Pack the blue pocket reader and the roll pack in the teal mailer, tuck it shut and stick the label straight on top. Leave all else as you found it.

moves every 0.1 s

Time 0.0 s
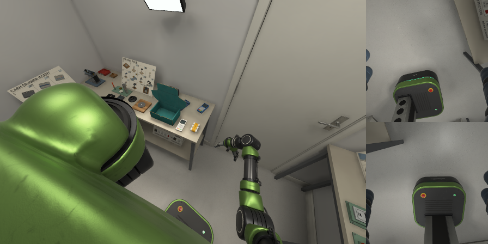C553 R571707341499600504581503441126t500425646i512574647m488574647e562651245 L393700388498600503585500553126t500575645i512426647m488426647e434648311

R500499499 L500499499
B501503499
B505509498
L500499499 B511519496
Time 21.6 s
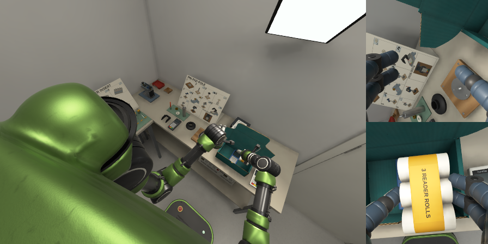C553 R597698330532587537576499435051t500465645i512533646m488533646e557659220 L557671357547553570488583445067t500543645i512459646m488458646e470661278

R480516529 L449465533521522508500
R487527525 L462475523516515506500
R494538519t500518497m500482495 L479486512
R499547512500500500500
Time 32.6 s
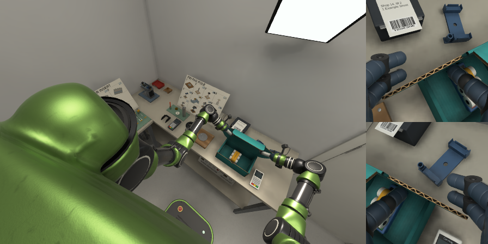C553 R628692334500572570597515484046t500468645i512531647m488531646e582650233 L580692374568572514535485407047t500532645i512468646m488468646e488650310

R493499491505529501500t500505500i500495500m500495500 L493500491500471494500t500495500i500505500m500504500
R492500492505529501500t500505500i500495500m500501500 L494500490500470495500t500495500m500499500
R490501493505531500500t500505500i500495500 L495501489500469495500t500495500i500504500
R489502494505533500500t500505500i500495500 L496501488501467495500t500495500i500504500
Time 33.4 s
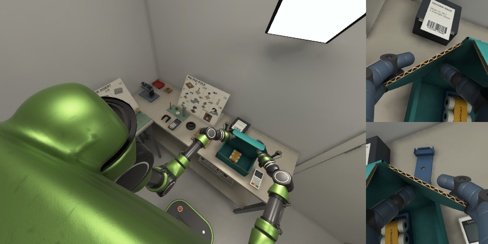C553 R624693331547565560565520427031t500479645i512520647m488533647e558660215 L578693369549565557584480450034t500522646i512478646m488465647e475660284

R480498499502512497500t500505500i500495500m500499500 L503498480504488498500t500495500i500504500m500501499
R481498501501503497500t500505500i500495500m500499500 L505497481504497500500t500495500i500504500m500501499
R483498501499494497500t500505500i500501500 L505498484503506502500t500495500i500504500
R486499501498487497500t500505500m500499500 L504498487502513503500t500495500i500499500m500501500
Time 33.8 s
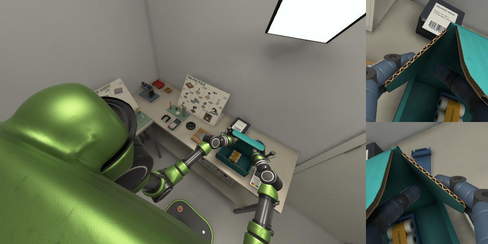C553 R618692331554563556560519422024t500485645i512517647m488534647e554661211 L579692363545563564588481456027t500516646i512480647m488464647e472661280

R488499502497485497500t500505500m500499500 L504499489502515504500t500495500m500501500
R490499502497486497500t500505500i500498499m500499500 L504499491502514504500t500495500i500502499
R492499502497488498500t500505500i500497499 L504499492502513503500t500495500i500503499
R494499502497489498500t500505500i500497499 L503499494501511502500t500495500i500503499
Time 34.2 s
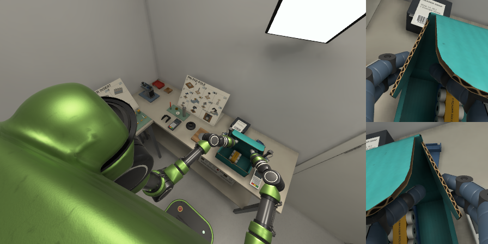C553 R615692332547563562571514432021t500491646i512523648m488534647e555661212 L580692360552563558581486443024t500510646i512474648m488464647e472661280

Rt500501499i500495498m500498499 L502499496501508502500i500503499
R497499501498495499500t500505497i500491497m500494499 L502499497501505502500t500496498i500508498m500504500
Rt500508495i500486496m500491498 Lt500493496i500513497m500508499
Rt500509495i500485496m500491499 Lt500490494i500516496m500510498
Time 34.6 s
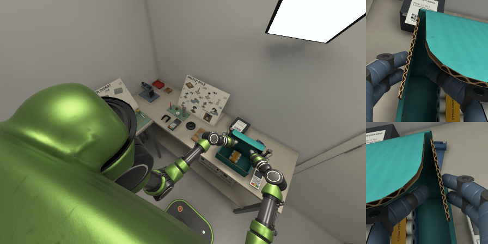C553 R614692332543564564576512436013t500496643i512523647m488529646e556661213 L581692359554564555577488438017t500505644i512473647m488468647e473661281

Rt500507497i500486496m500493499 Lt500493496
Ri500488496m500495499 Lt500494497i500514496m500506499
Rt500503499i500488496 Lm500504500
Rt500503499 Lt500497500m500503500
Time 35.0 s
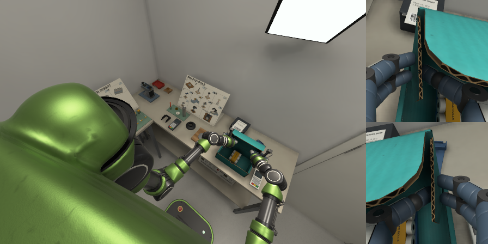C553 R614692332543564564576512436002t500502640i512519646m488522645e556661213 L581692359554564555577488438003t500497640i512479646m488476645e473661281

Rm500498500 Li500512497m500502500
Rt500503499i500487496 Lt500497500i500513497m500502500
Lt500496499m500502500
Rt500504499 Li500514496m500503500
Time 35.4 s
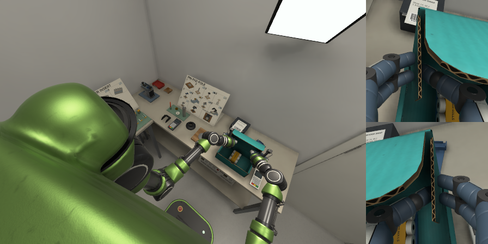C553 R614692332543564564576512436001t500502641i512519647m488521645e556661213 L581692359554564555577488438001t500496641i512479647m488478645e473661281

Rm500498500 Lt500495498i500515495m500503499
Ri500486496 Li500516495
R497500500501500498500t500504498i500485496m500497499 L500500497501501499500m500503499
R494502498504500497500 L499502494504501498500
R491505495507500494500t500505498 L498505490507501495500t500495497
R488508492510499492500i500484495 L496508486510501492500
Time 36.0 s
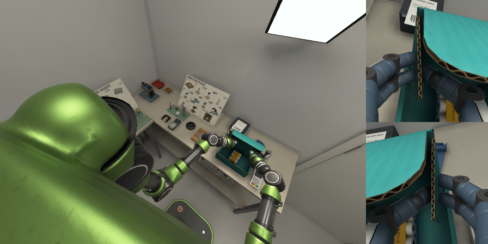C553 R613693332545561565576512436000t500503641i512519647m488520645e554661211 L580692358555561557577488437000t500496642i512479647m488478645e471661280

R486511490512499489500 L493511484512501490500
R486513489514499488500m500498500 L492513484514501489500
R488515488515500488500 L491514485514501488500
R489516488515500488500i500484495m500499500 L491516486514501488500i500517495m500502500
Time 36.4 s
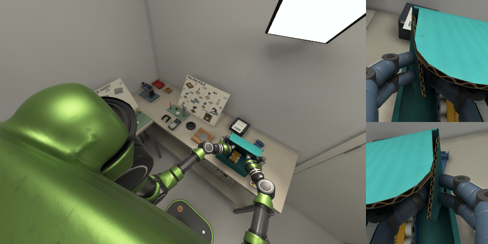C553 R610695329551544573578512438001t500502642i512520648m488520645e550661204 L579695355562545564576489435001t500496642i512478648m488479645e466661275

R490518489514500488500 L492517488514501488500
R491519489514499488500t500506496i500483494 L492519489514501488500
R493520490514499488500 L492520490514501488500
R495521490514499488500 L492521492514501489500
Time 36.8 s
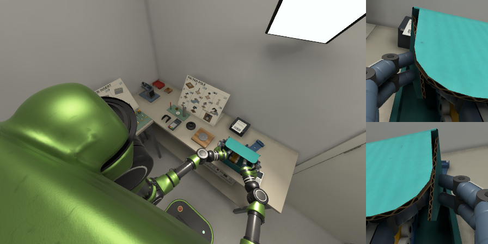C552 R607700326556525579579511440000t500502642i512520647m488520645e548661201 L576700352567526570574489434001t500496642i512478647m488479645e463661272

R497521490515500488500i500484495 L491520495514500489500
R500521490515500488500 L491520498515500488500
R502518491513500489500 L491517500513500489500
R502512493 L493511501t500494497i500516495
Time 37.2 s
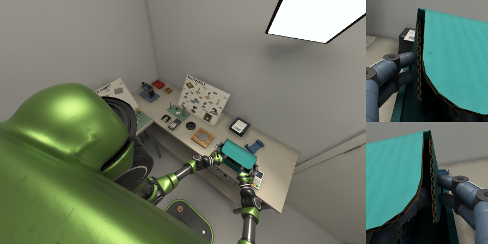C553 R606706322558505581581510442000t500503642i512518647m488520645e550661203 L573706350569506572573490432000t500496642i512480647m488479645e464661274

hold
hold
Lt500494496
hold
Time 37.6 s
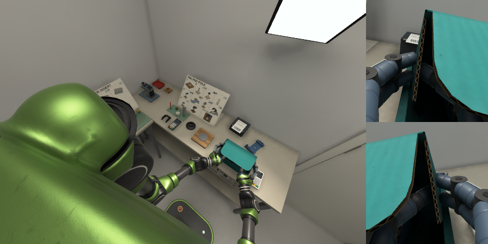C553 R607707321558500581581509442000t500503641i512517647m488521645e550661204 L572707350569502573572490432000t500496642i512481647m488478646e465661274

R500501500500500500500
Rt500505498i500490497
R499500500t500502499i500496499m500499500
Rt500499500i500501500m500501500
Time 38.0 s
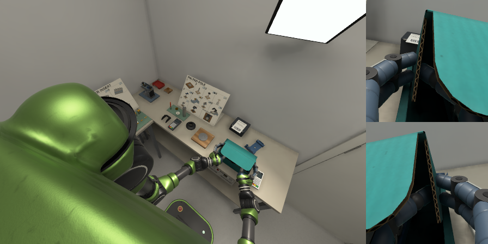C553 R607707321558500581581509442000t500502642i512518647m488521645e551661205 L572707350569502573572490432000t500496641i512481647m488478646e466661274

R498499500t500498500i500502500m500502500
R497499499t500497500i500503500m500503500
R491498491t500496500i500503500m500504500
R484497481t500484502i500504499m500507500
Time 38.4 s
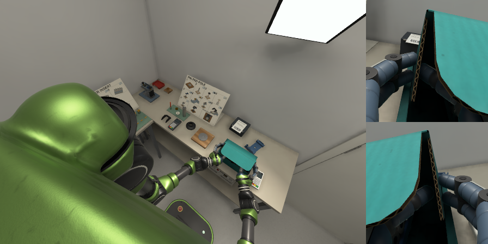C553 R605707320558500581581509442009t500498642i512522648m488525645e550661203 L572707350569502573572490432000t500496641i512482647m488478646e465661274

R475496468t500483503m500506501 Lt500494497i500513496
R471496459t500486503i500501499m500504501
R478496451498499502500t500492502i500498500m500499501
R491495447495499506500i500496500m500496500
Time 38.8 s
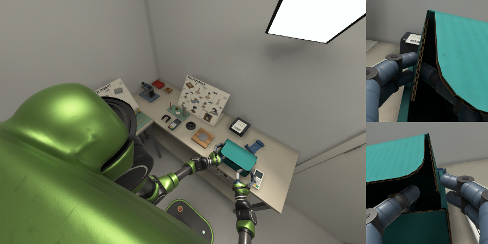C553 R597706307558502582581509442027t500482645i512523647m488529646e543660192 L572707350569502572572490432000t500496642i512482647m488478646e465661274

R511488450491497511500i500496500m500494500
R525480457486496516500t500499500i500497500m500494500 Lt500492496m500504499
R534465474482495520500m500493500
R535453492479496523500
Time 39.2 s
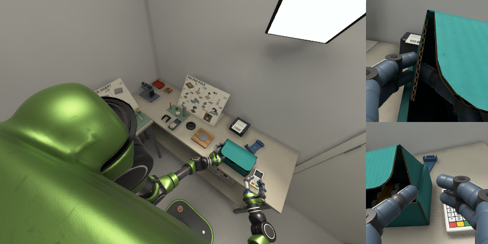C553 R604699295551524583582515445023t500480645i512519647m488522646e531658186 L572707350569502572572490431000t500496642i512482647m488478646e466661275

R529446517477496525500
R520446539476496526500
R508455560476496527500
R497465575475495527500
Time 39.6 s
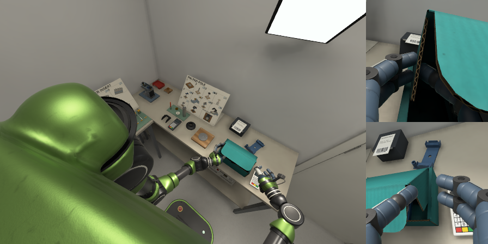C553 R610684308535557574579524444022t500480645i512519647m488520646e540660195 L572707350569502572572490432000t500496642i512482647m488478646e466661275

R485479582476495527500
R474492583477495526500
R468503575480496524500
R467510564483496520500
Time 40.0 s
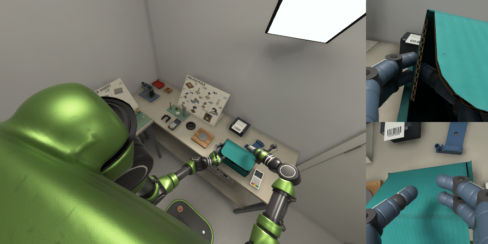C553 R602682334512580558575531441022t500480645i512519647m488520646e560660218 L572707350569502573572490432000t500496642i512482647m488478646e465661274

R469517543487497516500
R472522522491497511500
R479522504494498507500
R486516496
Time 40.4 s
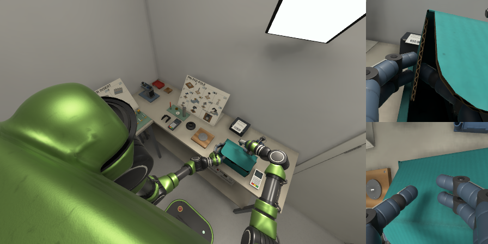C553 R594689341500587549572534440022t500480645i512519647m488520646e564657229 L572707350569502572572490432000t500496642i512482647m488478646e465661274

R493509495
hold
hold
R500500498 Lt500493496i500510497m500503500
Rm500499501 L500499499t500498499i500504499m500501500
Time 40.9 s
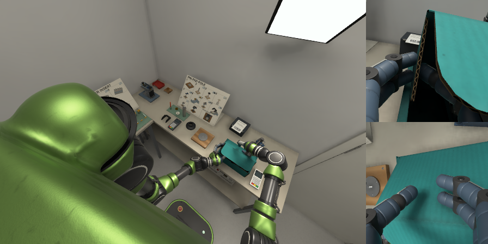C553 R593690341499587549572534440022t500480645i512519647m488519646e564657228 L572707350569502572572490432000t500496642i512482647m488478646e465661274

R501499498 L500499498t500501500i500499500m500499500
L499499496t500502500i500498500m500498500
L492498488t500503500i500497500m500497500
Rm500501500 L484498479t500504500i500496500m500496500
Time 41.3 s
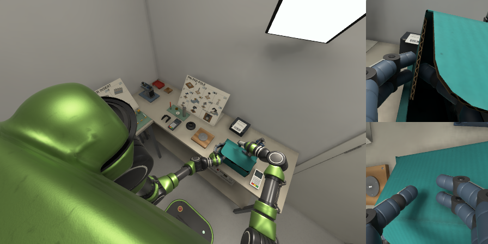C553 R593690340499587549572534440021t500480645i512519647m488518647e564657228 L571707349569502572572490432004t500498642i512479648m488476646e464661273

R499500499 L473497468t500516502i500495499m500494500
R499500499m500502500 L465496461500500501500t500519503i500497499
L461495453497501505500t500516502i500501499m500499500
L463492449493503510500t500509502i500505500m500503501
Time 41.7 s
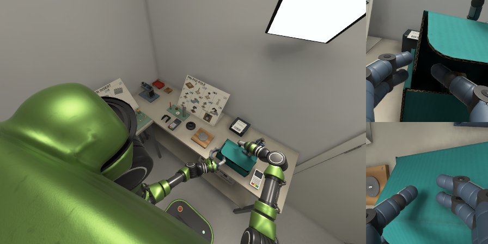C553 R593690340499587549572534440021t500480645i512519647m488518646e564657228 L561706338569504572572491431026t500516645i512475647m488471646e452660264

R499501499m500503501 L475484452490504514500t500504501i500506500m500505501
L488475460489504516500m500506500
L500468468488504516500t500501500m500507500
R500501499 L510465477489504516500m500506500
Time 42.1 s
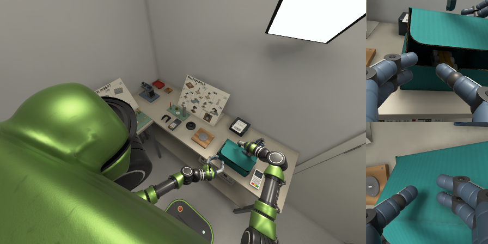C553 R593690341499587549572534440022t500480645i512519647m488518647e564657228 L556701324570524567570495429024t500519645i512481647m488477647e437656256

R501502500 L518465484489504515500
L523466489489503515500
R500502500m500503501 L533470493488503516500
R500502499 L547475497486503519500
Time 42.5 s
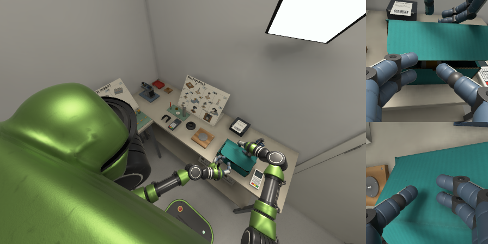C553 R594691341499587549572534440022t500480645i512519647m488518647e564657228 L563690319568543560567497426022t500520645i512481647m488481647e437656260

L551490503486503520500
R500503499m500503500 L545509509487503519500
Rm500504501 L530524512491502514500
Rm500504501 L517529510496502506500
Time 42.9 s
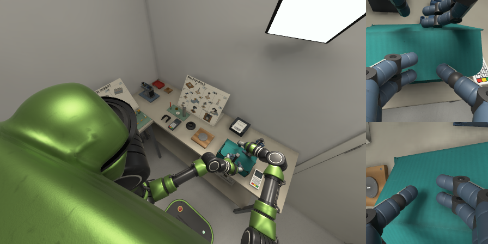C553 R593692341499587549572534440021t500480645i512519647m488518646e564657228 L578691320559564550565500424022t500520645i512481647m488481647e455661269

R499501499 L507531506500501500500
Rm500504501 L501535501503500497500
R499500499 L501535501504500496500
L504529505504500495500
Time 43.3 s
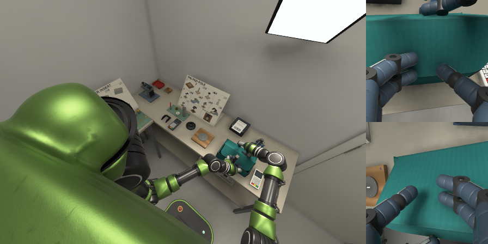C553 R593692341499587549572534440023t500480645i512519647m488521647e564657228 L580701322559563550564501423021t500520645i512481647m488481647e458661270

L507519508503500496500
Rm500501500 L506510507502500497500
Li500498501
Rm500500501
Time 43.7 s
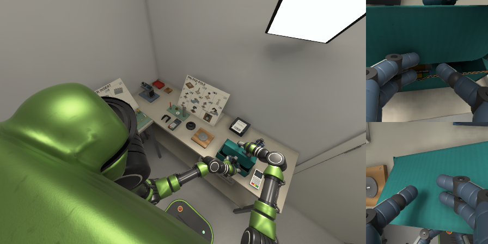C553 R593692341499587549572534440023t500480645i512519647m488521647e564657228 L582706324562559552564500423021t500520645i512482646m488481647e459661271

Rm500499500
Li500497501
R499500499
R498504498501500499500m500499500
R497507497502500499500m500499500 L500500500500499500500i500496501
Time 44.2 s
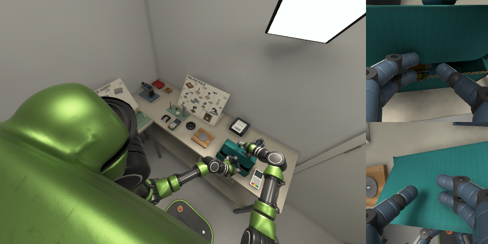C553 R594692341500587549572534440022t500480645i512519647m488520647e564657228 L582706324562559552564500423021t500520645i512482646m488481647e459661271

R495511496502501498500m500499500 L499502499
R494514494502501498500 L499502499
R493517493502501498500 L498502497
R493519492502501498500 L496501496i500497501
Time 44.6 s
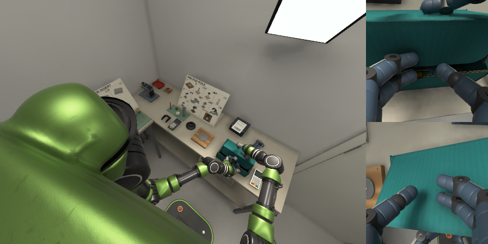C553 R593696340502586551572534440021t500480645i512519647m488517646e562658225 L581707324561559553565500424022t500520645i512481646m488481647e459661271

R493520493503501499500 L489501493
R493521493502501499500 L479501490
R494520494502501499500m500504502 L464501492
R495518495502501498500 L453500497501501501500i500500501
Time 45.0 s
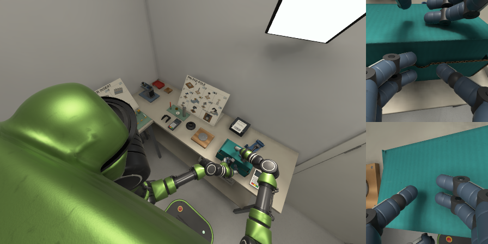C553 R591702338504585553572534440021t500480645i512519647m488517646e560659222 L576708321561559553565500424023t500520645i512479647m488481647e453661268

R495518496502501498500m500505502 L458494509507506504500i500502500
R496517496502501498500 L472487521515512508500i500502499
R497516497 L486482531520517511500
R499514498m500504501 L493481536522519514500
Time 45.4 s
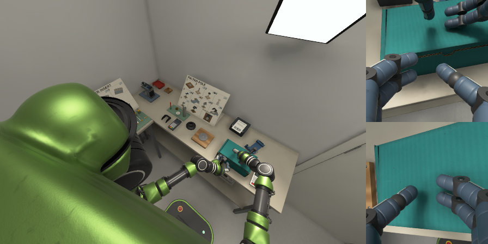C553 R590707337506583555572534440021t500480645i512519647m488518647e559659220 L566705326563556553556514419022t500520645i512481647m488481647e450660263

R499512498501500500500m500505501 L497481539522520515500
R500505499 L499481540522520516500
R501491498 L503481543522520516500
R504478498499499501500 L507482546521520516500
